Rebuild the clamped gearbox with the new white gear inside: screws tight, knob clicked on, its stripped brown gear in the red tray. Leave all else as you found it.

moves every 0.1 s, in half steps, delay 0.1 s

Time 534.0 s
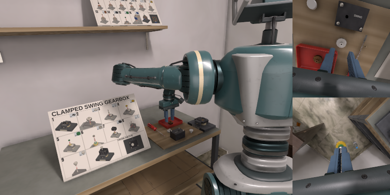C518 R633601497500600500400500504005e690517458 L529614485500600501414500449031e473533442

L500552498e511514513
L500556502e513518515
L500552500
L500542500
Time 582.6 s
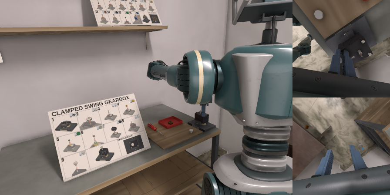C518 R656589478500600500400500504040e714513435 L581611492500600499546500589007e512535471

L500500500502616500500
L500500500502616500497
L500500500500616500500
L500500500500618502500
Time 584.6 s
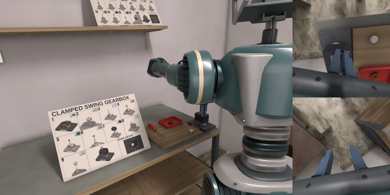C518 R656589478500600500400500504040e714513435 L581611492500600500400500501007e513532471

L500500500500616500500
L500500500500616500500
L500500500500614500500
L500500500502610502500
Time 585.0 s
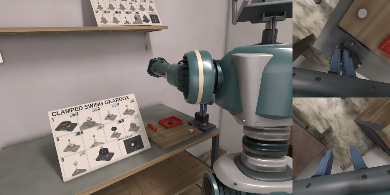C518 R656589478500600500400500504040e714513435 L581611492501600500434501575007e512532471

L500500500500570500500
L500500500500518500510
L500500500500454500507e502496502
L500500500500406500500
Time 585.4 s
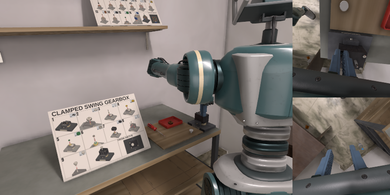C518 R656589478500600500400500504040e714513435 L581611492500600500448500585014e513532471

L500500500500384500500
L500500500500378500500
L500500500500378500500e498498500
L500500500500376498500
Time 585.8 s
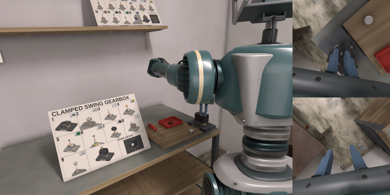C518 R656589478500600500400500504040e714513435 L581611492500600500404500527014e513532471

L500500500500378498500
L500500500500378500500
L500500500500378500500e504498502
L500500500500380500500
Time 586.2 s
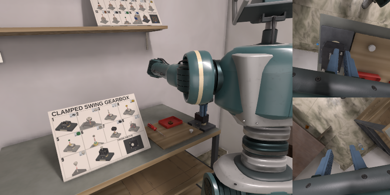C518 R656589478500600500400500504040e714513435 L581611492500600500425500433014e513532471

L500500500500380498500
L500500500500378498500
L500500500500378500500
L500500500500378500500e500500500
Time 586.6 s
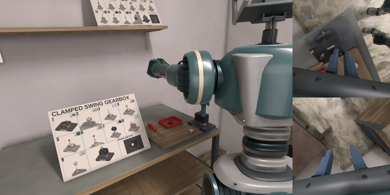C518 R656589478500600500400500504040e714513435 L581611492500600500504500400014e512533471

L500500500500378498500
L500500500500380498500
L500500500500380500500e500502500
L500500500500378500500
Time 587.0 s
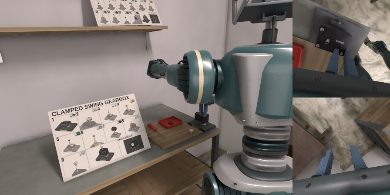C518 R656589478500600500400500504040e714513435 L581611492500600500573500431014e512534471

L500500500500380500500
L500500500500376498500e500502500
L500500500500376498500
L500500500500378500500
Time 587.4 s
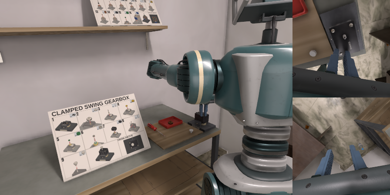C518 R656589478500600500400500504040e714513435 L581611492501600500597499524014e512534471

L500500500498380500500e500502500
L500502500500378500500
L500500500500378500500
L500500498500388500500
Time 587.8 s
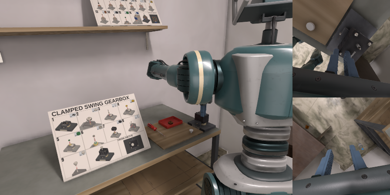C518 R656589478500600500400500504040e714513435 L581611492500600500544500590014e512535471

L500500500500426498500
hold
L500500500500496500500
hold
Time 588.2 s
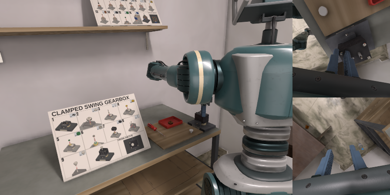C518 R656589478500600500400500504040e714513435 L581611492500600500512500599014e511536471

hold
L500500500500546500494e504492502
L500500500500594500500
L500500502500614500500
L500500500500614502497
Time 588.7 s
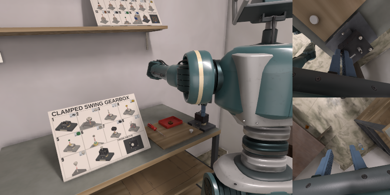C518 R656589478500600500400500504040e714513435 L581611492501600500561500580007e512535471

L500500500500618502500
L500500500500618500500
L500500500500616500500e504492502
L500500500500616500500
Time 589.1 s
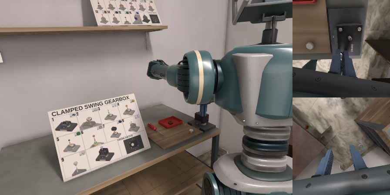C518 R656589478500600500400500504040e714513435 L581611492500600500598500518006e512535471

L500500500500618500500
L500500500500616500500
L500500500502616500500
L500500500502616500500
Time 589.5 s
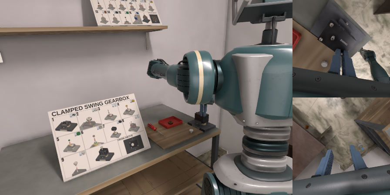C518 R656589478500600500400500504040e714513435 L581611492500600500579500438006e512534471

L500500500500616500500e504490502
L500500500500616502500
L500500500500616502500
L500500500500614500507
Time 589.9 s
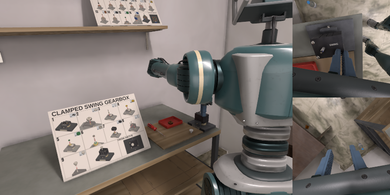C518 R656589478500600500400500504040e714513435 L581611492500600500496500400006e513532471

L500500500500616500500
L500500500500616500500
L500500500500616500500
L500500500500616500500
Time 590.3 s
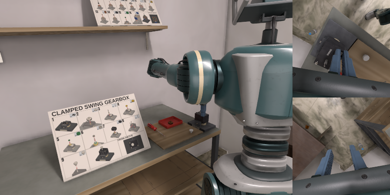C518 R656589478500600500400500504040e714513435 L581611492500600500423500437007e512533471

L500500500500616500500e502492502
L500500500502616502500
L500500500502618502500
L500500500500608500500
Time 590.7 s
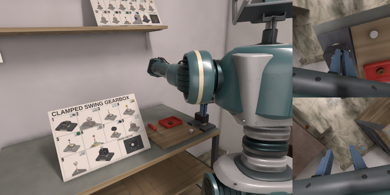C518 R656589478500600500400500504040e714513435 L581611492500600500401500515006e513532471

L500500500498570500500
L500500500500526500510
L500500500500504500506
hold
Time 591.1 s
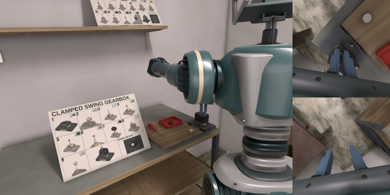C518 R656589478500600500400500504040e714513435 L581611492500600500411500545017e512532471

hold
hold
hold
L500476502
L498458504500492500500
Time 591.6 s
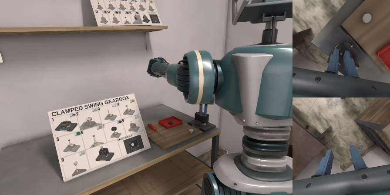C518 R656589478500600500400500504040e714513435 L581611492500600499411501545013e512532471

L496462506500454500500
L496486504500412500500e496490498
L497496508500388500500e502490500
L495498508500384500500
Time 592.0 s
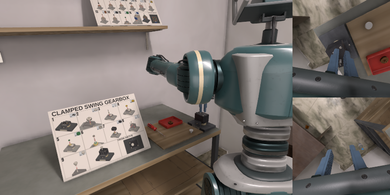C518 R656589478500600500400500504040e714513435 L580605494500600500400500503013e511528471

L495500508500384500500
L495500510500382498500
L493500511500380498500
L493500511500382500500
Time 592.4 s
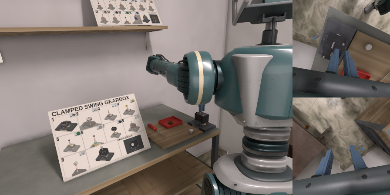C518 R656589478500600500400500504040e714514435 L579604496500600500440500420013e511528471

L493500511500382500500e500494500
L495500510500382500500e500494500
L495500510500382498500e500496500
L495502508500382498500e496498498
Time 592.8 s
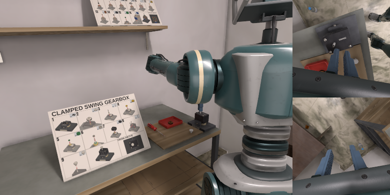C518 R656589478500600500400500504040e714513435 L577605498500600500521500402013e511527471

L493500511500382500500e500498500
L495498510500382500500e500498500
L495500510500384500500e502496500
L495500510500382498500e500498500
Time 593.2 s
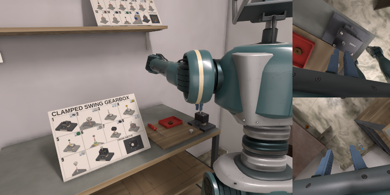C518 R656589478500600500400500504040e714513435 L576605500500600500582500442013e511527471

L495500510500382500500e500498500
L493500509500384500500e500498500
L493502509500384500500e502494500
L495500510500384500500
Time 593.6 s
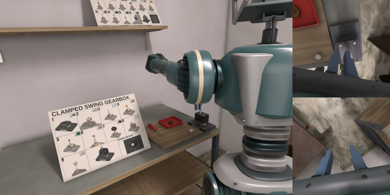C518 R656589478500600500400500504040e714513435 L575605502500600500594500534013e511526470

L497502508500382498500
L496506506500384498500
L496512506500384500500
L496518504500386500500
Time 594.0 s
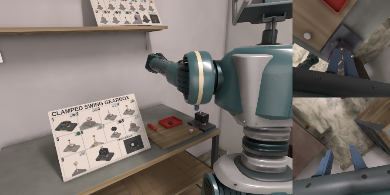C518 R656589478500600500400500504040e714514435 L574606504500600500536500593013e511526471

L498518502500408500500
L498514500500434500500
L500508500500466500500
hold
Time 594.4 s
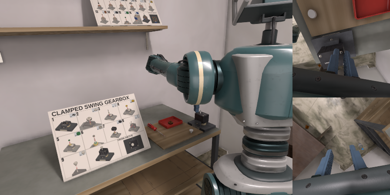C518 R656589478500600500400500504040e714514435 L574609504500600500487500599013e511528471

L502500500500498500500
hold
hold
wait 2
L500502500500490500500
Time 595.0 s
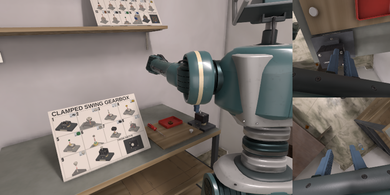C518 R656589478500600500400500504040e714514435 L574609504500600500486500599013e511528471

L502504502500480500500
L502510502500484500500e506496502
L500514500500502500494
L498508500500546500500
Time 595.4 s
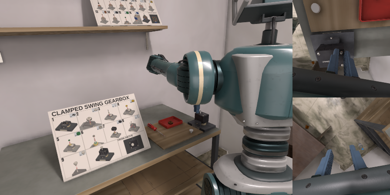C518 R656589478500600500400500504040e714514435 L574610504500600500477500597013e512528471

L500504500500590500500
L500500500500610500500
L500500500500614500500
L500500500500616500500
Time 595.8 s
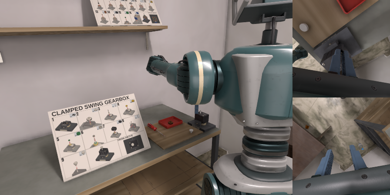C518 R656589478500600500400500504040e714514435 L574611504500600500549500587007e512529471

L500500502500616500500
L500500502502618500500e500498500
L500500502502616500500
L500500502502616502500
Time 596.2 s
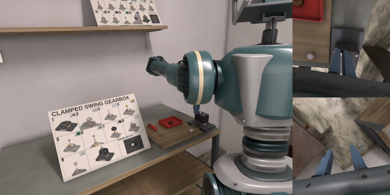C518 R656589478500600500400500504040e714513435 L574611504501600500598500521007e511530471

L500500502500614502500
L500500502500616500500
L502500502500618500500
L502500502502618500500
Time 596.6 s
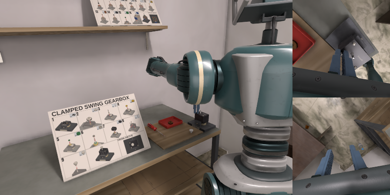C518 R656589478500600500400500504040e714513435 L574611504500600499581500441007e511531471

L502500502502618500500e500498500
L502500500500614500500
L502500500500616500500
L502500500500616500500
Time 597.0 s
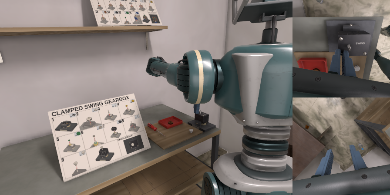C518 R656589478500600500400500504040e714513435 L574611504500600500510500400007e511531471

L502500500500618500500
L502500500500618500500
L502500500500616500500e498498500
L502500500500618500500
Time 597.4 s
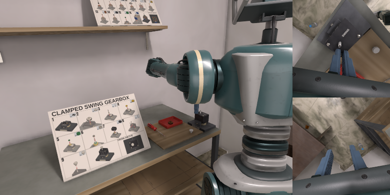C518 R656589478500600500400500504040e714513435 L574611504500600500439500420006e511532471

L502500500500618500500
L502500500500618500500
L500500500500618500500
L500500500500618500500
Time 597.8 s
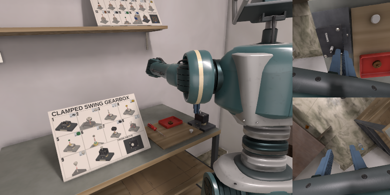C518 R656589478500600500400500504040e714513435 L574611504500600500400500493006e511532471

L500500500500616500500e502498502
L502500500500616500500
L502500500500610502500
L500500500502570500500
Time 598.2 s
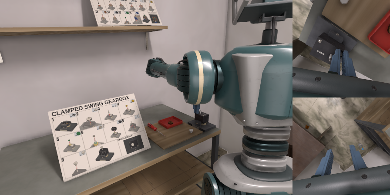C518 R656589478500600500400500504040e714513435 L574611504500600499428501570006e511532471

L500500500502520500507
L500500500500458500500
L500500500498410500500e504496504
L500500500500386498500
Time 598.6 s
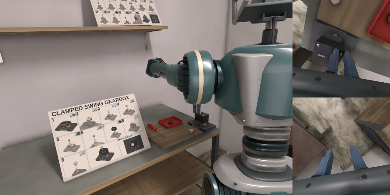C518 R656589478500600500400500504040e714513435 L574611504500600500421500562013e511532471

L500500500500382500500
L500500500500382500500
L500500500500382500500
L500500500500384498500e498496500
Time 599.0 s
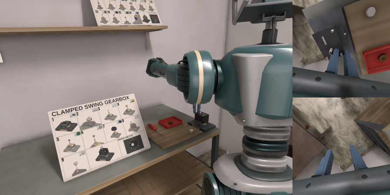C518 R656589478500600500400500504040e714513435 L574611504500600500402500481013e511532471

L500500500500384498500
L500500502500384500500
L500500500500382500500
L500500500500382500500e500494502
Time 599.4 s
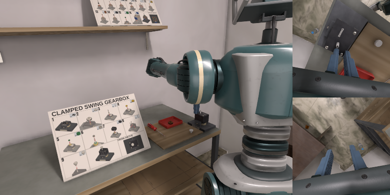C518 R656589478500600500400500504040e714513435 L574611504500600500449500414013e511532471

L500500500500382498500
L500500500500384498500
L500502500500384500500
Re500500498 L500500500500384500500e504494502
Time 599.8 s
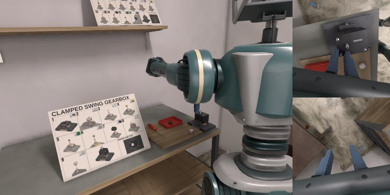C518 R656589478500600500400500504040e714513435 L574611504500600500531500405013e511531471

L500500500500382500500
L500500500500384500500
L500500500500384500500
L500500500500384498500
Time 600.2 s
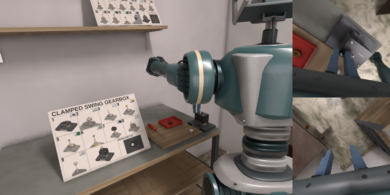C518 R656589478500600500400500504040e714513435 L574611504500600500587500451013e511530471

L500500500500382498500e500496500
L500500500500384500500
L500500500500384500500
L500500500500382500500
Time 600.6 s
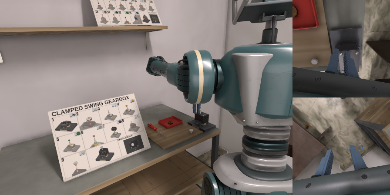C518 R656589478500600500400500504040e714513435 L574611504500600500590500543013e511530471

Re500502500 L500500500500384498500e502492500
L500500500500384498500
L500500500500384500500
L500500500498382500500
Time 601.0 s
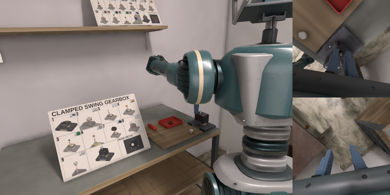C518 R656589478500600500400500504040e714513435 L574611504500600500528500596013e512529471

L500500500500392500500
L500500500500430500500
L500500500500472500500
hold
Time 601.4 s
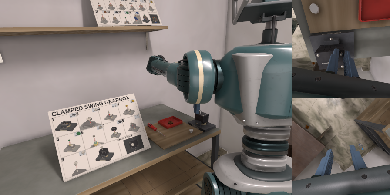C518 R656589478500600500400500504040e714513435 L574611504500600500476500597013e512529471

hold
L500500500500548500494
L500500500500596500500e500500500
L500500500500616500500
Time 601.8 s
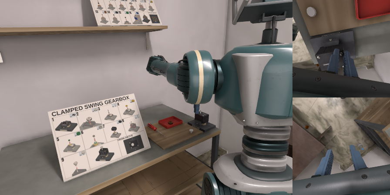C518 R656589478500600500400500504040e714513435 L574611504500600500509500600007e512529471

L500500500500616500497
L500500500500616500500
L500500500500618502500
L500500502502618502500e500500500
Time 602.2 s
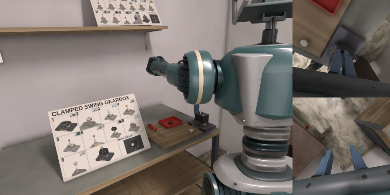C518 R656589478500600500400500504040e714513435 L574611504500600499573500568006e511530471

L500500502502616500500
L500500502500616500500
L500500502500616500500
L500500502500618500500
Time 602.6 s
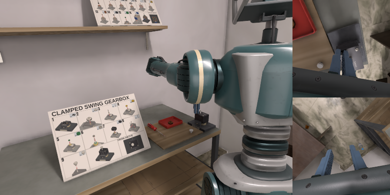C518 R656589478500600500400500504040e714513435 L574611504500600499598500479006e511531471

L502500502502618500500e502496500
L502500502502616500500
L502500502500616500500
L502500500500616500500
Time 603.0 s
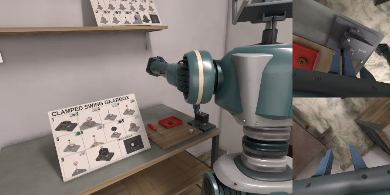C518 R656589478500600500400500504040e714513435 L574611504500600499550499413006e511531471

L502500500502618500500
L502500500502616500500
L502500500500616500500
L502500500500618500500e502498502
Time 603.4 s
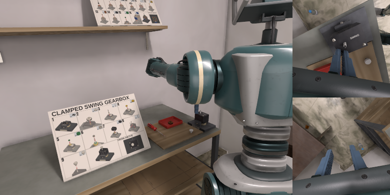C518 R656589478500600500400500504040e714513435 L574611504500600500478500402006e511531471

L502500500500618500500
L502500500500618500500
L502500500500618500500
L502500500502618500500
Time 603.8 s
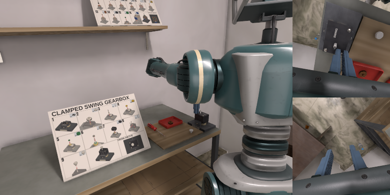C518 R656589478500600500400500504040e714513435 L574611504500600499408500462006e511532471

L502500500502618500500
L502500500500616500500
L500500500500616502500e502496502
L500500500500616502500
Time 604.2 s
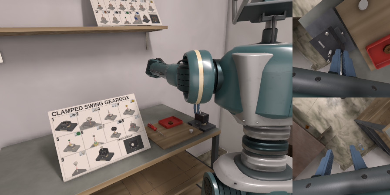C518 R656589478500600500400500504040e714513435 L574611504500600500410500544006e511532471

L500500500500610500500
L500500500500570500500
L500500500500520500507
L500500500500458500500
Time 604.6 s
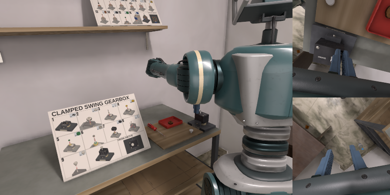C518 R656589478500600500400500504040e714513435 L574611504500600500443500582011e511532471

L500500500500410500500
L500500500500386500500e500494502
L500500500500382500500
L500500500500382500500
